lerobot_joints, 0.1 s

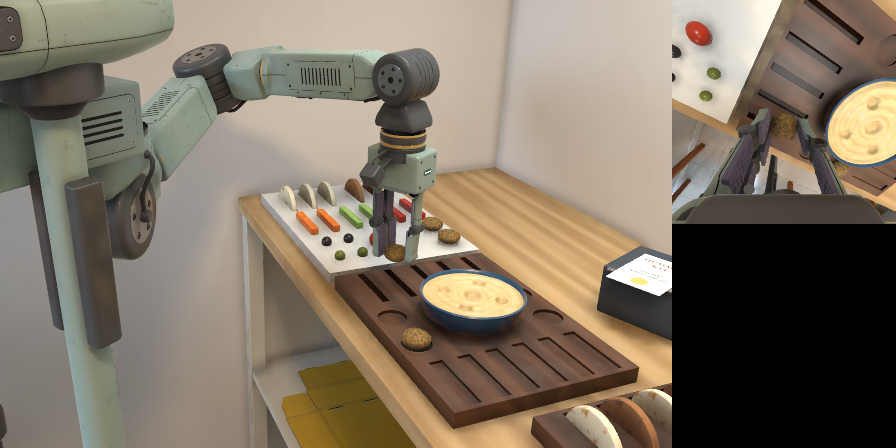R joints -28 104 75 118 71 96 89, 566 -223 88, 1 0 -100, -2 -100 0, 34. Torso joints 618. Base. Camera -270 -729 517, 74 55 -38, 60 -80 2
{"j1.pos": -28.4, "j2.pos": 104.3, "j3.pos": 75.0, "j4.pos": 118.1, "j5.pos": 70.7, "j6.pos": 96.1, "j7.pos": 88.8, "grip.pos": 28, "t1.pos": 617.9, "forward.pos": 0.0, "left.pos": 0.0, "turn_left.pos": 0.0}

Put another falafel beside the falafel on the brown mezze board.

{"j1.pos": -24.1, "j2.pos": 105.2, "j3.pos": 75.1, "j4.pos": 122.2, "j5.pos": 69.3, "j6.pos": 93.8, "j7.pos": 80.7, "grip.pos": 27, "t1.pos": 617.9, "forward.pos": -0.2, "left.pos": 0.0, "turn_left.pos": 0.0}
